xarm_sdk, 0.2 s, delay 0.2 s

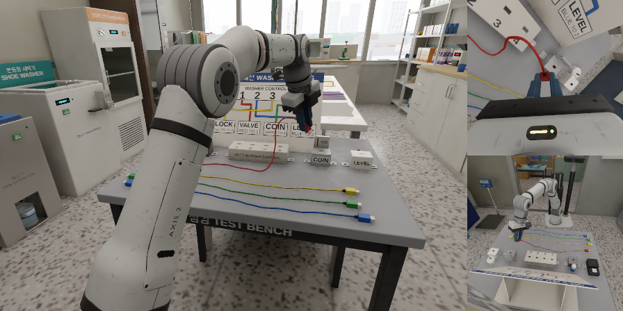R 649 -307 143, 25 -24 -94, 63 -69 35, 17. Camera -117 -192 373, 91 13 -40, 12 -99 -3
arm.set_servo_cartesian([649.3, -307.0, 142.6, 159.7, -1.4, 43.1])
arm.set_gripper_position(131)

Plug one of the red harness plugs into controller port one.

arm.set_servo_cartesian([672.7, -243.3, 143.1, 160.3, -16.4, 32.2])
arm.set_gripper_position(1)
